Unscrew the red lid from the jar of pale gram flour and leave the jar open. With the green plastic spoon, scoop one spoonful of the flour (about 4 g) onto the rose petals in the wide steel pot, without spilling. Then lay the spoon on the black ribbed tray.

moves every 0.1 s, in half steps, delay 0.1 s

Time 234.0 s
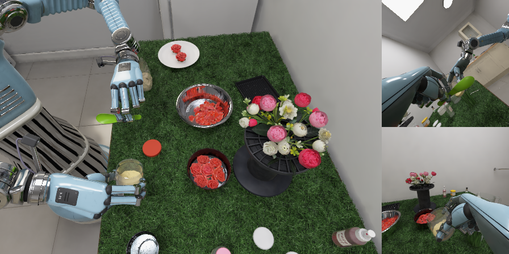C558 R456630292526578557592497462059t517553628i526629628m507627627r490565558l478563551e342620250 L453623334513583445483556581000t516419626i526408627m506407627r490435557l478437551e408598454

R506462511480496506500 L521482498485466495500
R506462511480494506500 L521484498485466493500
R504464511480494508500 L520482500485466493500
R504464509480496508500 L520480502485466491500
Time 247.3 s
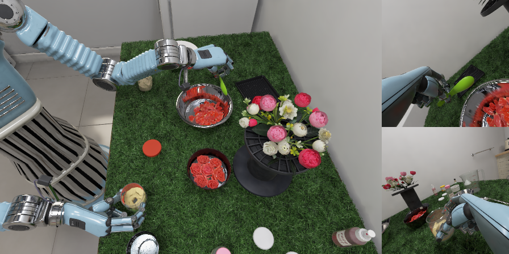C558 R453658285548550572583500444058t517553628i526629628m507627627r490565558l478563551e324642268 L523641394508597524408516464000t515419626i524408627m506407627r490435557l478437551e421639391

R498532500e497510516 L575510525495508485500
R500530500e500512518 L575512525495508485500
R500524500e499508514 L577512525493508482500
R498516500 L575512523495508483500
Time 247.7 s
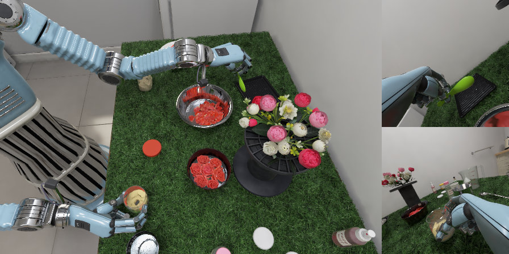C558 R453665286548550572583500444058t517553628i526629628m507627627r490565558l478563551e324644271 L541644399519596520408525469000t515419626i524408627m506407627r490435557l478437551e427635394

R498512500 L569516522495508485500
R500510500 L561524520496508487500t502484493i498512494m500511494
R500508500 L550530516496506489500
R500508500 L537538511498504491500
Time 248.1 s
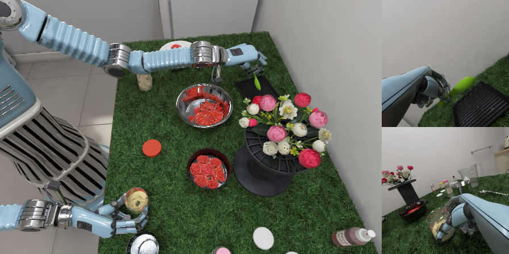C558 R453667285549550572583500444058t517553628i526629628m507627627r490565558l478563551e324644272 L556648403529594515409532473000t516419626i525409627m508408627r490435557l478437551e433628396

R498508500t500513499 L521546508t502484493m497510495
L509552504499500496500
R500502500 L502558500
L500560498
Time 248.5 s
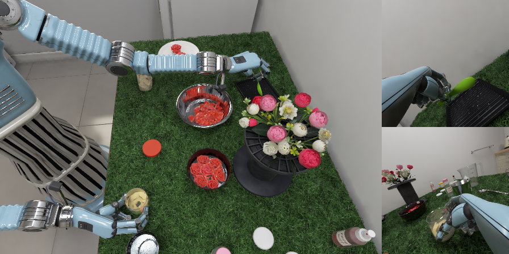C558 R453669285549550572583500444059t516553628i526629628m507627627r490565558l478563551e324644272 L561658405533594514410535473000t516420626i526409626m507407626r490435557l478437551e436625394

L500546500
R498500500 L498528500
L498518500
L498516500
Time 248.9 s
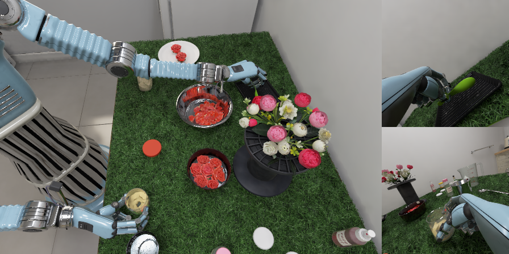C558 R453669285549550572583500444059t516553628i526629628m507627627r490565558l478563551e324644272 L561667405533593514410536473000t516420626i526409626m507407626r490435557l478437551e438623392

L500512500
L500510500
hold
hold
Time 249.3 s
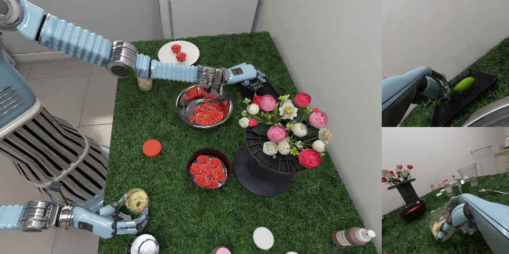C558 R453669285549550572583500444059t516553628i526629628m507627627r490565558l478563551e324644272 L561670405533593514410535473000t516420626i526409626m507407626r490435557l478437551e439622391

hold
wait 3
L498498500
hold
Lt503483493
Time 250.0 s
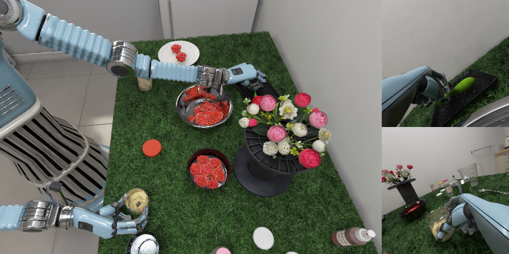C558 R453669285549550572583500444059t516553628i526629628m507627627r490565558l478563551e324644272 L561670405533593514410535473000t516420626i526409626m507407626r490435557l478437551e439622391

hold
hold
Rt500506500i499494500m500495500 Lt502492497i498505498m499506498
Rt500499500i500500501m500499500 Lt499500500i500501500m500501500
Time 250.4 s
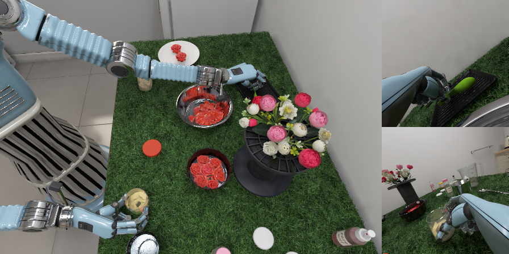C558 R453669285549550572583500444059t516553628i526629628m507627627r490565558l478563551e324644272 L561670405533593514410535473000t516419626i526409626m507407626r490435557l478437551e438622391

Rt500498500i500502500m500502500 Lt500502500i500498500m500498500
Rt500496500i500504500m500504500 L500498502t500503500i500496500m500496500
Rt500489500i500510500m500510500r500500502l500500502 Lt500506501i500487500m500487500r500500502l500500502
Rt500483499i500514500m500513500r500501505l501498507 Lt500515501i500479500m500480500r500504505l501502507
